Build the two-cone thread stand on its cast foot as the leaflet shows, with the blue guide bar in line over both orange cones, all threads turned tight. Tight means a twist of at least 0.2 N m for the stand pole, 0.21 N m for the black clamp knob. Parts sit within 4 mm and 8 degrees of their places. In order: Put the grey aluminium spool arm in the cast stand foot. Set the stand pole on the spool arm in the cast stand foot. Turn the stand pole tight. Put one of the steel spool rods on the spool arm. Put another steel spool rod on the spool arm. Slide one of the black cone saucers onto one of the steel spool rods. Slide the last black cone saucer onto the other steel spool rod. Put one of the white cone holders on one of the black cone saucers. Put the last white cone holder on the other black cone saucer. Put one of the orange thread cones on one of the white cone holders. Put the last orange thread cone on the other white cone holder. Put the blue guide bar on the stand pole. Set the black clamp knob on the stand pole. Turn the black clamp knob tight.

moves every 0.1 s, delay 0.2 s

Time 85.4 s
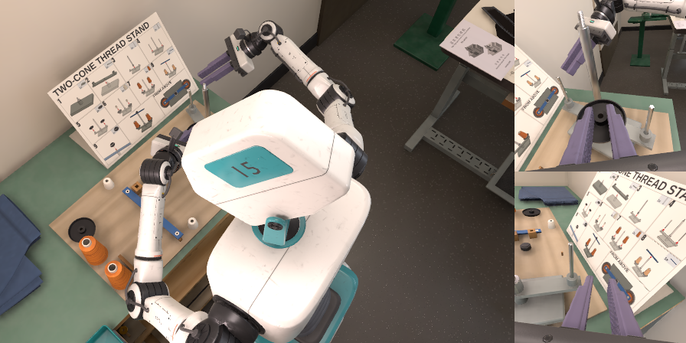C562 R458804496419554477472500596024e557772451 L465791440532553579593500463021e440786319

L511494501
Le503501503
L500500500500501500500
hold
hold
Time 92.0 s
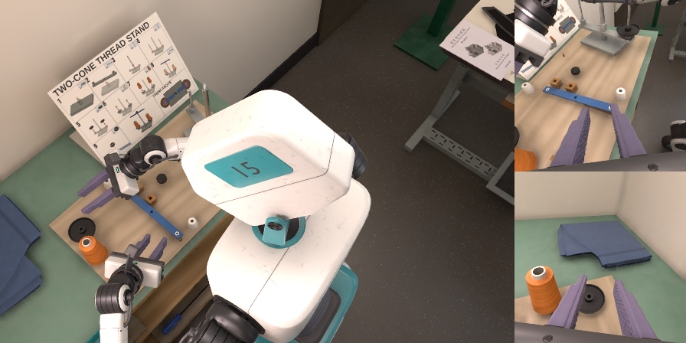C562 R382809386422553468462500592044e508787423 L437805362515566574598500481034e438779240

R496527493
R497521495
R499511498
R500504499
R500500500
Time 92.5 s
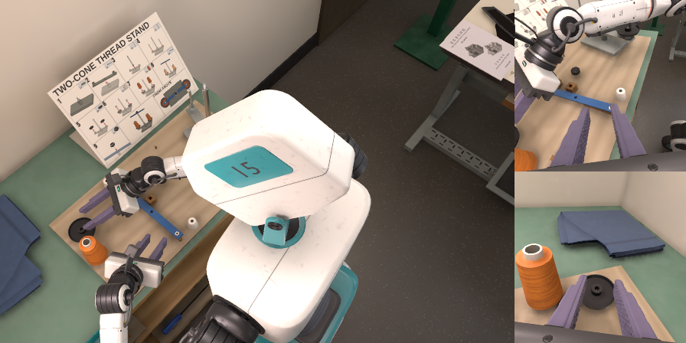C562 R380823382421553468462499593044e507790418 L437805362515566574598500481034e438779240

hold
R499501500
R495508498
R490515495499500499500
R489518494
R489516495
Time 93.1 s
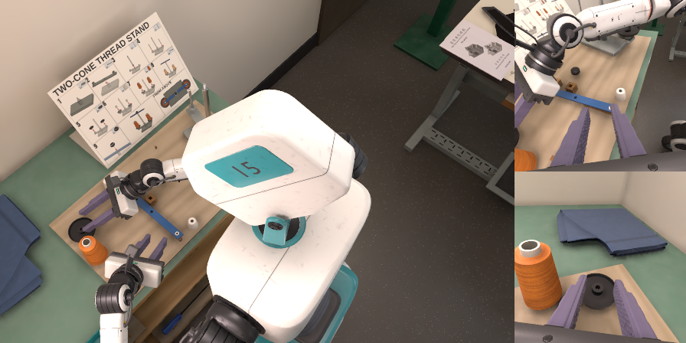C562 R378826381422553468462500593044e505789416 L437805362515566574598500481034e438779240

R491513497
R494510498
R497506498
hold
hold
